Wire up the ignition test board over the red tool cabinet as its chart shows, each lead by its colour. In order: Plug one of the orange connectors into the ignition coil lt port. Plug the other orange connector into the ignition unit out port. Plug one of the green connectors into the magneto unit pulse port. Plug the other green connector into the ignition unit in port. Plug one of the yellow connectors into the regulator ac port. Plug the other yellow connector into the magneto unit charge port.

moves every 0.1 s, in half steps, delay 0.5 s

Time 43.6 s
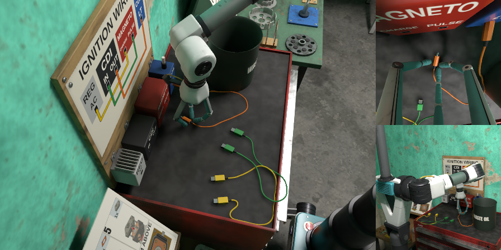C556 R503712395497600508577498563018t500472700i507504699m493504699e575604432

Rt500506500i496499500m503498500
Rt500506500
Rt500506500
Rt500503499i494497497m505497498
R502504500t500507497i489494494m511494495
R502502500t500511496i483490492m516491492
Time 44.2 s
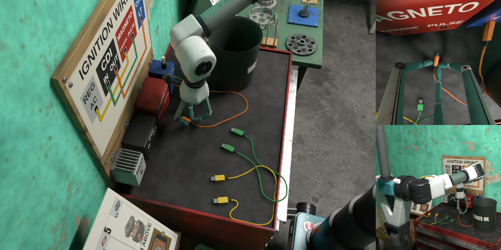C556 R503712395496600507577498563010t500478700i505502700m495503700e575604432

R502486500t500515494i478488489m521489489
R502464498t500515495m521489490
R499434494i478488489
R497412484502498500500
R489420467502488500500
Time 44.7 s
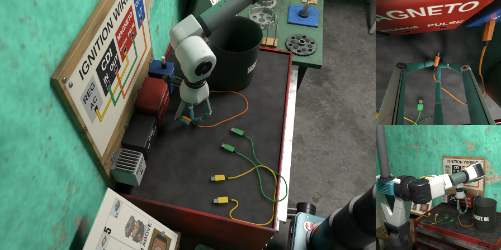C556 R503712395497600508577498563007t500480699i505502700m496501699e575604432

R479440448500474500500
R470466428500462498500e472494450
R460480413500456500500
R460488407500454500500
R460492409500458500500
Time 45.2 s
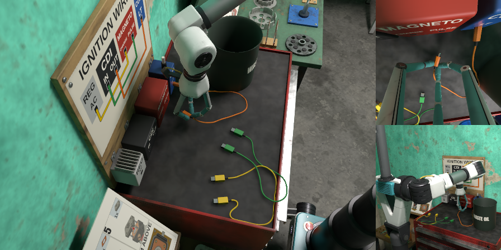C556 R502700393497600508575497566006t500481698i504502700m496501699e576598432

R464496429500464500500
R468500449500474502500
R471506470500484502500
R477508488
R484506497
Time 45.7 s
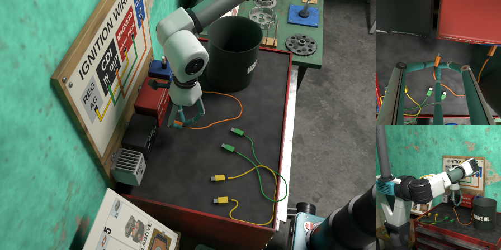C556 R494696377495600507553497584006t500481698i504502700m496501699e570598421

hold
R498500498
hold
hold
R494500501
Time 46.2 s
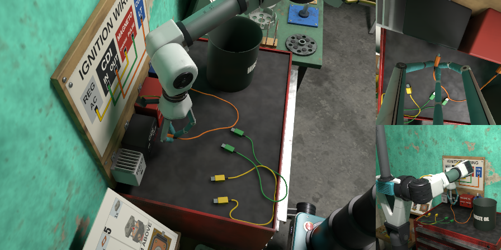C556 R488698372494600506545497589006t500481698i504502700m496501699e566602414

R486500503500498500500
R482500504
R484498501
R488498501
R490496501
R492496501
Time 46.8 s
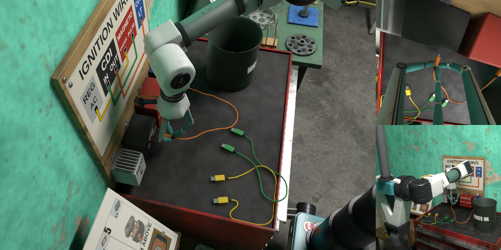C556 R487698373494600506545497589006t500481698i504502700m496501699e566602413

R490498501502500504500t500512497i481489491m518491492
R494498501505500516500t500513496i480488490m520489490
R498498500509500529500t500514496i479487489m522489489
R504498500509502539500
R506496499510502543500
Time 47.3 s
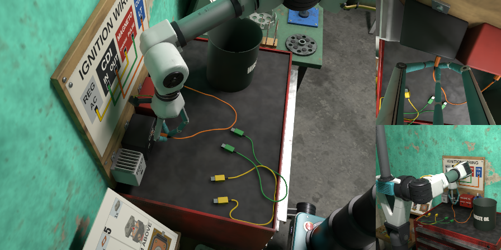C556 R485698374494600506544497590006t500481698i503502699m496501699e565604411

R504496500507500534500
R500496500504500520500
hold
hold
hold
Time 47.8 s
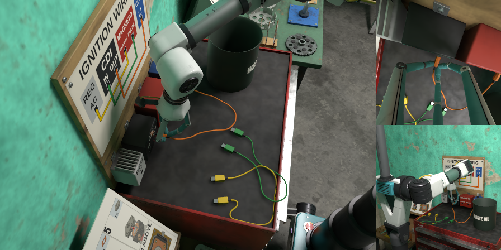C556 R484698374477597511545501589006t500481698i502502699m495501699e568598416

hold
R488496505t500526490i466480479m536481479
R481498510t500541481i451471462m552472462
R475498514t500544478i447469457m555470457
R469498517t500543479i448468457m556470456
R466500521
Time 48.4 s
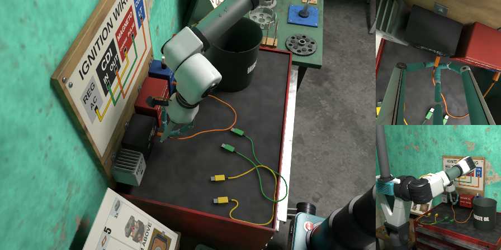C556 R484698374470595512544503590006t500481698i502502699m495501699e569595418

R464500523
R464500525
R474500522i454466459
R485500515
R499498508
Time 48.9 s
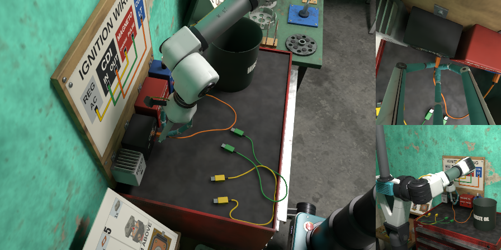C556 R483699374470595511544503590005t500485696i500504699m494502699e568597417

R503498506e502486502
R503498506e502486500
hold
hold
hold
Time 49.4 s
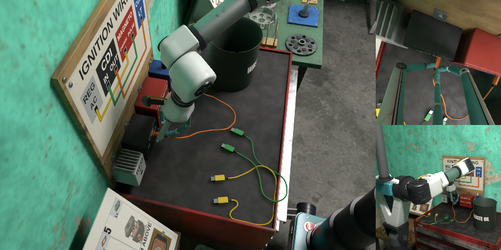C556 R482698374470595511543503590008t500485696i495505697m492501700e568598418

Rt500511495i481481486m533485483
Rt500482500i512499502m500503499
Rm500504500
Rt500481500
Rt500490502
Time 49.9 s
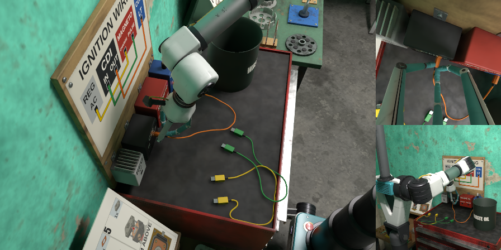C556 R482698374469594512544503590007t500485696i495505697m492501700e569595418

Rt500498503
Rt500503503
Rt500503502
hold
hold
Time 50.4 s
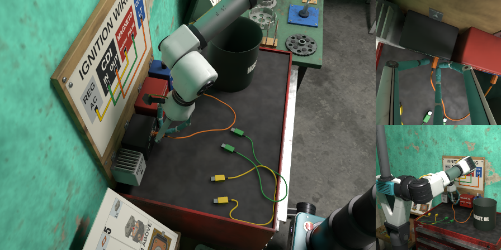C556 R482698375469594512545503589023t500463696i507504699m493504700e569595418

Rt500499500
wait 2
R508480497
R518462500
R540448503502502504500
R568448502507502507500
R600464501509504513500
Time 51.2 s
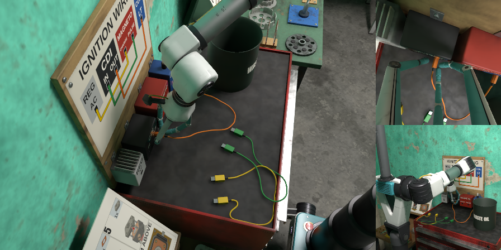C556 R482698375469594512545503589022t500464699i507504699m492504700e569595418

R627480501514504519500
R643496502516506521500
R651500501516506523500e528430498
R651504503516508523500e519440484
R651504503516508523500e510450475
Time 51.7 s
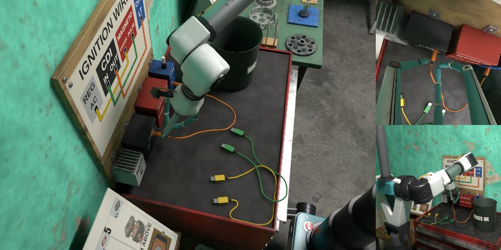C556 R492690376465592516546503589022t500464699i507504699m492504700e573586422

R651504503516508523500e499468466
R649506501516508523500e486482453
R639512502516508523500
R623520504516508521500
R583538507
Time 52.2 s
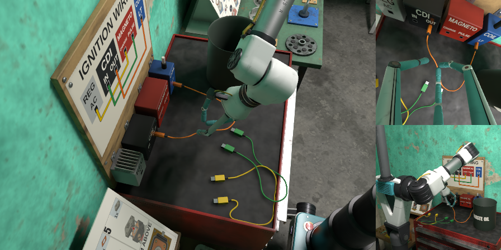C556 R521690378451583527549501587022t500464699i507504699m492504700e578572422

R547554508
R517552509
R504542506
R500524502
R500512500
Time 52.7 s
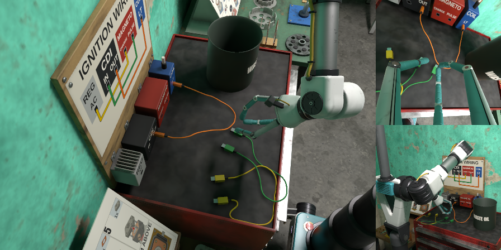C556 R543693380442573536552500585022t500464699i507504699m492504700e573573412

hold
R502502496500500502500
R502500496
hold
hold
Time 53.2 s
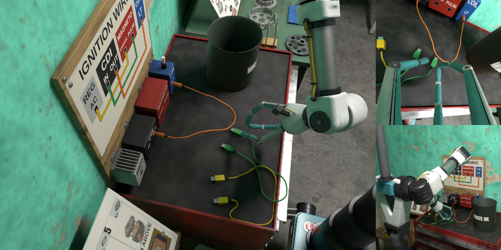C556 R545700381442572537553500585022t500464699i507504699m492504700e570581410

R497514506500498500500e500504504
R491530513500494500500
R487544517
R487546517500494500500
R491540511
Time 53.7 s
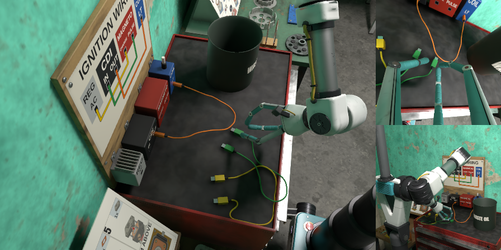C556 R545701381441572537553500585022t500464699i507504699m492504700e569581410

R495530506
R498518500
R498510498
R500504498
hold
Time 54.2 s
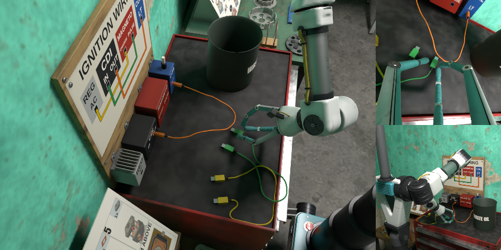C556 R542709385440572535550500586022t500464699i507504699m492504700e568586411

Rm497500500
Rm495500501
Rm493500501
Rm491500502
Rt500504500i496498500m502498501
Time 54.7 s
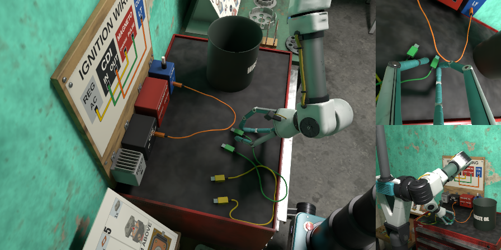C556 R542711385440572535550500587021t500464699i507504699m494504699e568588411

hold
Rt500504500i496498500
Rt500504500i496498500m503498500
Rt500505500
hold
Rt500504501
Rt500504500
R502496496t500505500
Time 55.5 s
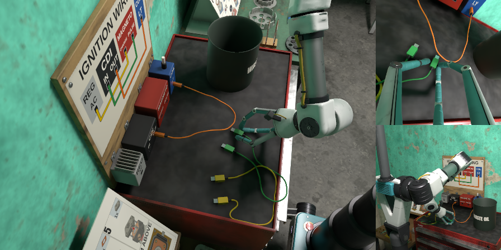C556 R542711385440572535550500587015t500470699i506502701m496502700e568588411

R503484488t500504498i491496496m506497497
R504464482t500510497i483491492m514492493
R501436484t500513496i479489490m519489491e516444503
R492418495e529422516
R459424516502494500500e542422543
R427444534502488498500e554456586
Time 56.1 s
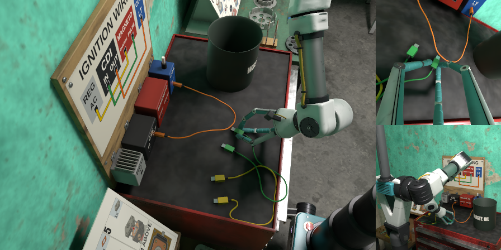C556 R542711385440572535550500587011t500475700i506502701m496502700e568588411

R396466549502482498500e563500629
R381480558502480498500e567532645
R375488563500478498500e566550633
R375492563502478500500e557546608
R377492561502478500500e550546586
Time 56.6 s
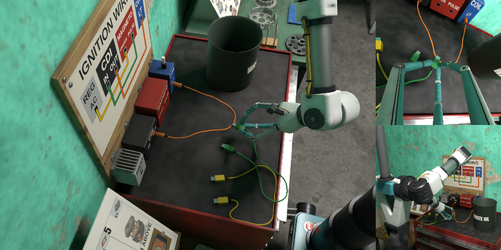C556 R539699384439572534549500587009t500476699i504501700m496501699e573576415

R384492554502480500500e540542567
R400496547502484500500
R419500537500486500500
R442504523
R461506513
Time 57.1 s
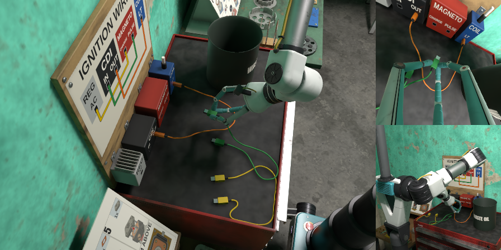C556 R515696395437573526537498593009t500476699i504501700m496501699e584584439

R478506504
R490504499
R496500498
hold
hold
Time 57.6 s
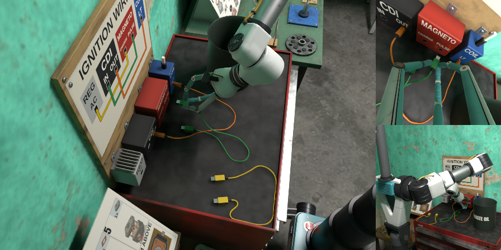C556 R497696403435573520527497596009t500476699i504501700m496501699e587588444

hold
R496498500502496500500
R490498503502494500500
R486498505502492500500
R484498505500494500500e507512511
R484498503e510522517
